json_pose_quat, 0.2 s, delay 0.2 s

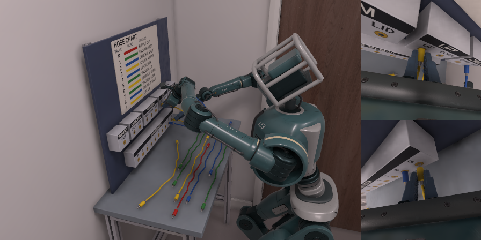R 597 -285 909, 69 39 -61, 1 -85 -53, 13. L 607 -158 1050, 69 -33 -65, -3 -90 43, 13. Base. Camera 69 1068 1618, 32 -84 -44, -94 -33 -5
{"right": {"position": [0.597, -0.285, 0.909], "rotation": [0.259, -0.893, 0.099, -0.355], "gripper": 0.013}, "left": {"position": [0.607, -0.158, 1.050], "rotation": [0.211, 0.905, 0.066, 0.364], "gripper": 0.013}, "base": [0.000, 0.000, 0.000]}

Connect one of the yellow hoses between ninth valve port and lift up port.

{"right": {"position": [0.610, -0.286, 0.912], "rotation": [0.256, -0.892, 0.104, -0.359], "gripper": 0.000}, "left": {"position": [0.610, -0.157, 1.048], "rotation": [0.209, 0.905, 0.067, 0.364], "gripper": 0.000}, "base": [0.000, 0.000, -0.001]}
